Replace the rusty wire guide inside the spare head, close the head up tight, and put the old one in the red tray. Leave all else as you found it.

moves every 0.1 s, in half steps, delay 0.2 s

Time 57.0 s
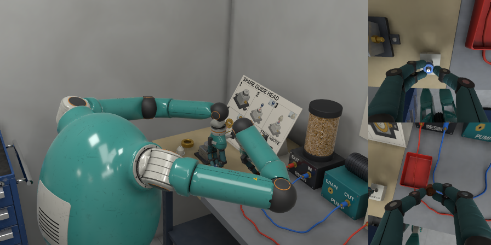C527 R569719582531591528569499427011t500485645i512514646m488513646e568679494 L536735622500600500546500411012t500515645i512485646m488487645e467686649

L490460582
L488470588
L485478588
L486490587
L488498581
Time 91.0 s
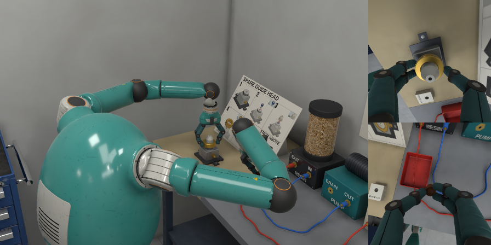C527 R569719582531591528569499427011t500485645i512514646m488513646e568679494 L530732660501600500599499516053t500537646i512466647m488466647e455674663

L500500500500434500500i500498500
L500500500500414500500
L500500500498400499500e500498500
L500500500498394499500
L500500500500394500500
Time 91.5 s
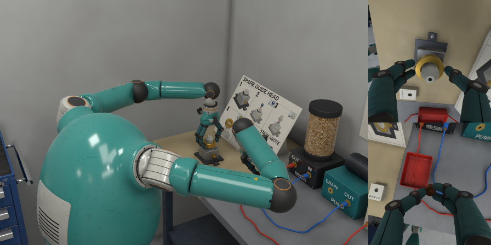C527 R569719582531591528569499427011t500485645i512514646m488513646e568679494 L530732661500600501578500562058t500539646i512463647m488463647e455675662

L500502500500392500500
L500500500498394499500
L500500500498396499500e499500502
L500500500500394500500
L500498500500394500500
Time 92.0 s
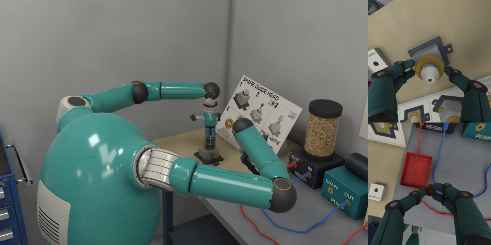C527 R569719582531591528568499427011t500485645i512514646m488513646e568679494 L530732661500600500489500599059t500539646i512463647m488463647e455676662

L500500500498394499500
L500502500498394499500
L500500500498394499500
L500500500500392500500e500500500
L500500500500392500500
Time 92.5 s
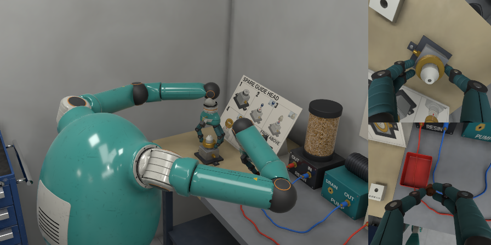C527 R569719582531591528569499427011t500485645i512514646m488513646e568679494 L530732661500600500410500544059t500539646i512463647m488463647e455677662

L500498500498394499500
L500500500498394499500
L500500500500394500500
L500500500500394500500e500502500
L500500500498394499500
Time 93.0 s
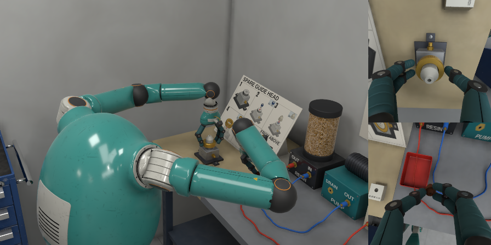C527 R569719582531591528569499427011t500485645i512514646m488513646e568679494 L530732661500600500416500446059t500539646i512463647m488463647e455679662

L500500500498394499500
L500500500500404500500
L500500500500416500500t500496500i500504500m500504500
L500500500500434500500t500495500i500505500m500505500
L498500499500454500500t500495500i500505500m500505500e498498499
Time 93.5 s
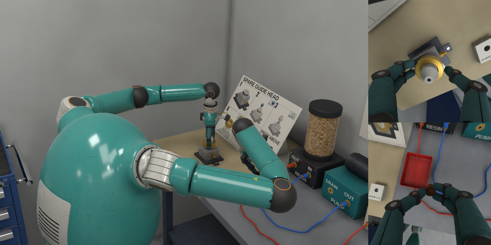C527 R569719582531591528569499427011t500485645i512514646m488513646e568679494 L530732661500600500497500400059t500539646i512463647m488463647e456681661

L500500500500476500500t500495500i500505500m500505500
L500500500500492500500t500499500i500505500m500501500
L500502500t500495499i500503499m500503499
Lt500486497i500510498m500511498
L500500500500504500500t500476493i500516496m500518496
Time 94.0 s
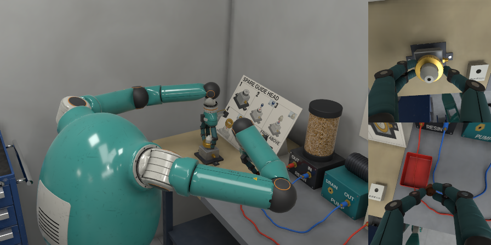C527 R569719582531591528568499427011t500485645i512514646m488513646e568679494 L530732661500600500535500406050t500534646i512468647m488467647e456681661

L500500500500522500500t500474491i500519495m500520495
L500500500500546500500i500520495m500521495
L500500500500572500500t500476492i500519495m500520495
Ri500484493 L500500500500590500500t500477493i500518496
L499500502500598500500m500519495
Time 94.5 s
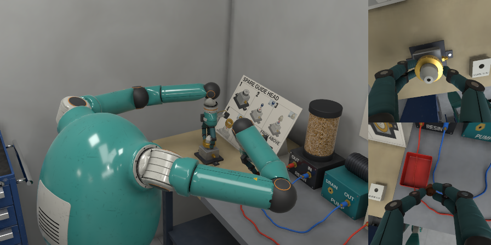C527 R569719582531591528569499427011t500485645i512514646m488513646e568679494 L530732661500600500518500402046t500532645i512469646m488468646e456681661

L499500502500604500500t500478493e498488503
L502500501502606501500i500517496m500519496
L502500501502606501500
L502500501500606500500
L502500501500606500500
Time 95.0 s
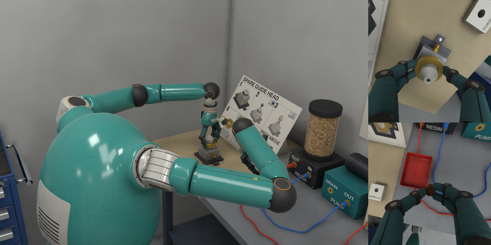C527 R569719582531591528568499427011t500485645i512514646m488513646e568679494 L530732661500600500431500427046t500532645i512469646m488468646e455679661

L502500501500606500500
L502500501500606500500e500488503
L503500500502606501500
L503500500502606501500
L503500500500606500500
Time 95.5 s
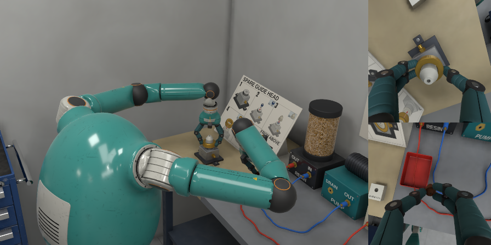C527 R569719582531591528569499427011t500485645i512514646m488513646e568679494 L530732661500600500402500519046t500533645i512470646m488469646e455677662

L503500500500606500500
L503500500502606501500
L503500500502604501500
L504500498502600501500e502490501
L504500498500590500500
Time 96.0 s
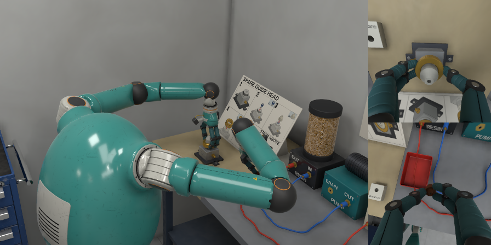C527 R569719582531591528569499427011t500485645i512514646m488513646e568679494 L530732661500600500464500593046t500533645i512470646m488469646e455676662

L502500497500580500500
L502500497501570498500
L502500497503560500500
L502500497502552501500
L502500497500544500500
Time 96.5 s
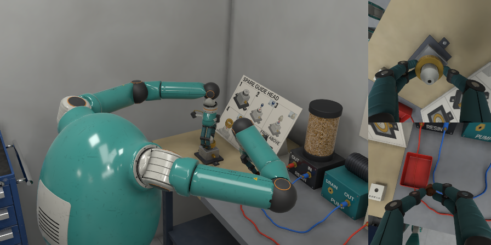C527 R569719583531591528569499427011t500485645i512514646m488513646e568679494 L530732661500600500543500590046t500533645i512470646m488469646e455675663

L502500497501538498500
L502500497501536498500
L502500497500532500500
L502500497500524500500
L502500497501516498500
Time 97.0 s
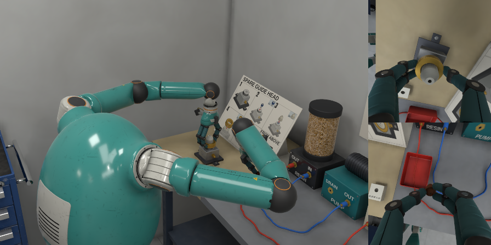C527 R569719583531591528569499427011t500485645i512514646m488513646e568679494 L530732661500600500575500566046t500533645i512469646m488469646e455675662

L500500500500500500500
hold
hold
hold
hold
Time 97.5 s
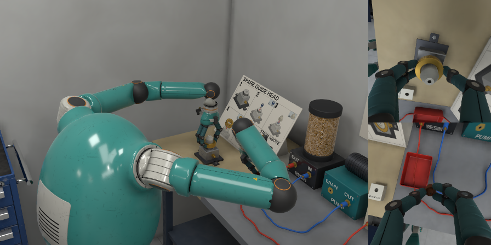C527 R569719582531591528568499427011t500485645i512514646m488513646e568679494 L530732661499600499579501561046t500533645i512469646m488468647e455675662

Lt500479494i500515496m500517496
Lt500490498i500507499m500508499
Lt500501500i500500501m500500501
Lt500502500i500498500m500498500
Lt500503500i500497500m500497500
Lt500503500i500496500m500496500
L500498500t500507500i500492500m500493500
R500500503 L500486500
R501500508 L500472500t500504500
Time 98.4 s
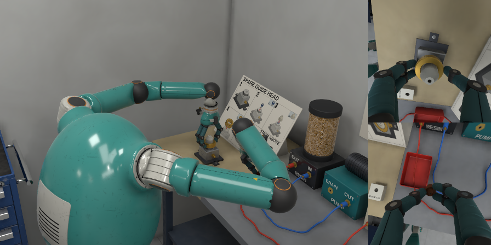C527 R569719582531591528568499427011t500485645i512514646m488513646e568679494 L530732661500600500580501560053t500536645i512466647m488465647e455675662

R506500526500498500500 L499456502
R513500547500494500500 L496446499501500498500
R519500569502492501500 L486440495503500492500
R519502579502494501500 L477438488508500486500t500504500i500496500m500496500
R514500562500496500500 L461436482511500478500t500512500i500488500m500487500
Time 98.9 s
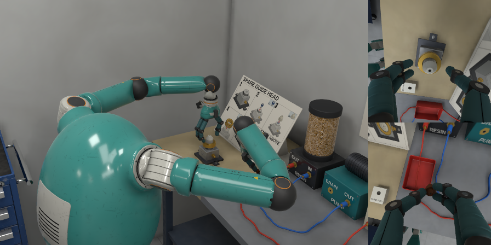C527 R571719588531591529570499429011t500485645i512514646m488513646e569681500 L530723661500600500580500560065t500542645i512459647m488460647e455671663

R509498539500496500500 L451436476513500472500t500516500i500480500m500480500
R504498518 L446436473515500469500t500517500i500482500m500482499e417474539
R501500508 L450442473514500471500e427474528
R500500503501500498500 L464460481510500480500t500508500
L478476489504500488500t500504500m500498500
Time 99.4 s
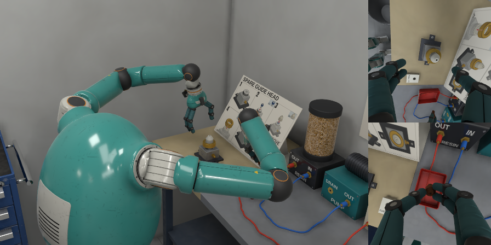C527 R574720602528591530573500432011t500485645i512514646m488513646e570684513 L519705656523597512577475558097t500557646i512442647m488442647e437664673

L491488496502500494500t500502500
L497494498
hold
hold
hold
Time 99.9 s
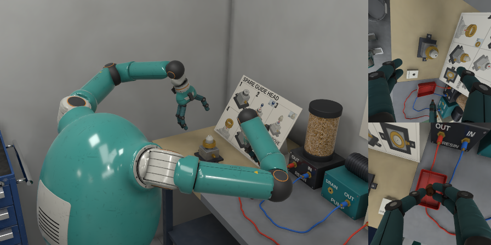C527 R574720603529591531573500432011t500485645i512514646m488513646e570684513 L514699653534593517574463557110t500565646i512438647m488437647e429662675

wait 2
R501508498498500503500
R504520498494500505500
R505538496490500510500
R505552496485500514500
R505558496485500514500
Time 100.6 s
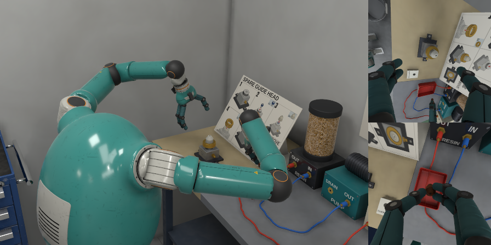C527 R575723602526592528573500432011t500485645i512514646m488513646e570685513 L514699653534593517574463557110t500565646i512438647m488437647e429662675

R505556496489500512500
R502552497492500507500e496514502
R501544498
R500534500
R498528499
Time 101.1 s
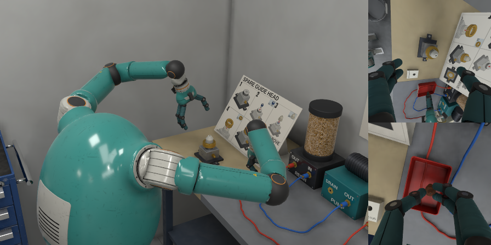C527 R576738601517597518573500432011t500485645i512514646m488513646e569690516 L514698653534593517574463557110t500565646i512438647m488437647e429662675

R500516500
R500508500
R500504500
hold
hold
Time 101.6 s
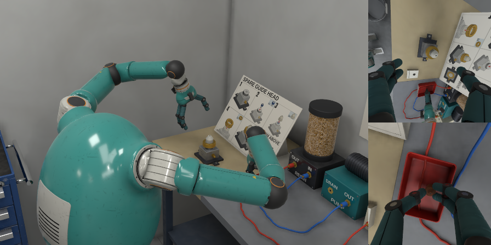C527 R576743601517597518573500432011t500485645i512514646m488513646e568693516 L514699653533593517574463557110t500565646i512438647m488437647e429662675

Rt500509496i500492497m500495498
Rt500500501i500499500m500499500
Rt500498500i500501500m500501500
Rt500497500i500502500m500503500
Rt500497499i500504500m500504500
Rt500493500i500508500m500509500
R498492499m500508500
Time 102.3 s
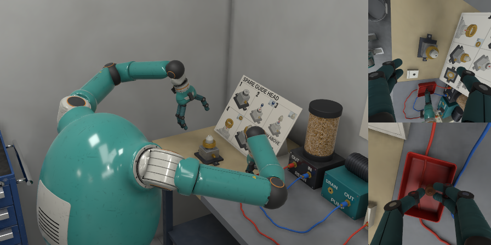C527 R575743601517597518573500432016t500482646i512516646m488514646e568693516 L514699653533593517574463557110t500565646i512438647m488437647e429662675

R498484496m500507500
R495470494
R491456491
R485444484504500498500
R476438475505500496500t500496500i500505501m500504501
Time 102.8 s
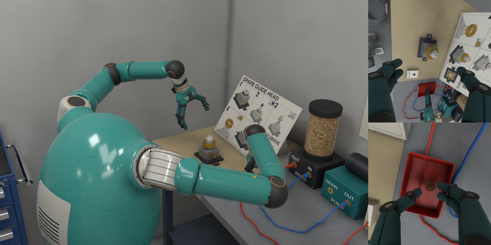C527 R575740600517597518573500432031t500475646i512523646m488523646e568691515 L514699653533593517574463557110t500565646i512438647m488437647e429662675

R468430466509500491500t500487500i500513501m500513501
R461426462511500488500t500480500i500521500m500520500
R459430458511500488500t500475500i500526500m500525500e504458458
R462436460510500490500t500473500i500528500m500527500
R471452472508500493500t500482500m500521500
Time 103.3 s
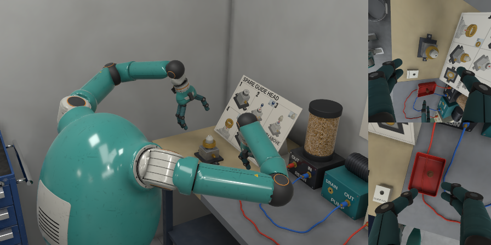C527 R569724594522595524573500432046t500468646i512531647m488531647e570684507 L514699653534593517574463557110t500565646i512438647m488437647e429662675

R483468483504500495500t500487499i500512499
R493486492501500498500m500505499
hold
Rt500499500
hold
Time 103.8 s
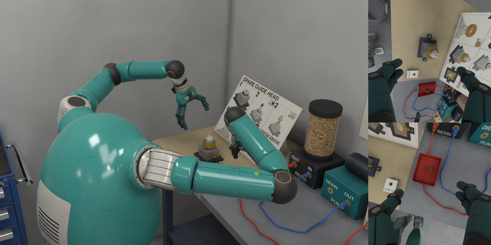C527 R561710586529591530573499432109t500436646i512562647m488562647e570677501 L514699653534593517574463557110t500565646i512438647m488437647e429662675

hold
hold
hold
hold
hold
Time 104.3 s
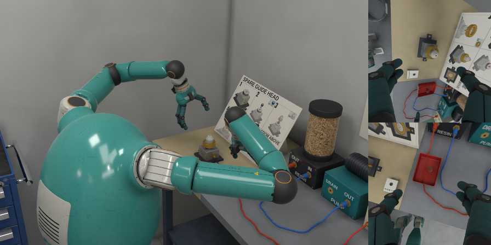C527 R562710586529591530573500432111t500435646i512563647m488563647e570677501 L514699653533593517574463557110t500565646i512438647m488437647e429662675

hold
hold
hold
hold
hold
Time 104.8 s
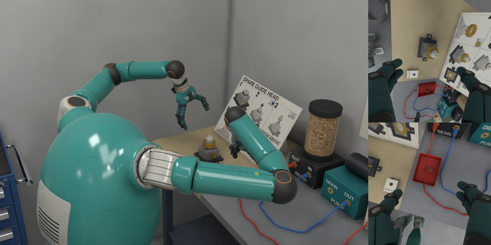C527 R562710586529591530573500432111t500435646i512563647m488563647e570677501 L514699653534593517574463557110t500565646i512438647m488437647e429662675

done
